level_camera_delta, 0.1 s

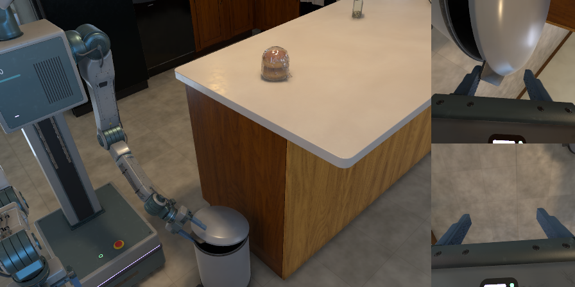R -451 781 448, 0 100 0, 78 0 63, 110. L -177 1156 945, 73 65 -19, 68 -73 9, 70. Camera 1590, -5 60 80, 100 9 0

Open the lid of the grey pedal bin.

R500500500500500500500 L525446523485481505483
